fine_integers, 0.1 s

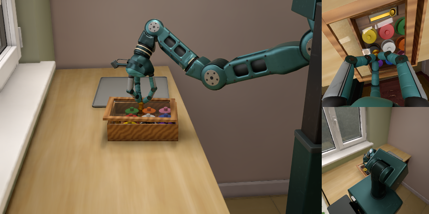R 360 500 138, 0 0 -100, 62 -78 0, 10, tips 0 -8 149, 14 8 151, -14 8 151. Base. Camera -1132 601 710, 92 -11 -37, -12 -99 0
35972,49957,13756,-29636,-10362,-20,990,0,-797,14890,1372,792,15081,-1381,797,15096,0,0,0

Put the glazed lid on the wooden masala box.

39862,48819,13191,-29660,-10286,-31,1159,0,1002,13690,-1372,-860,12899,1438,-841,12911,-7,0,-3
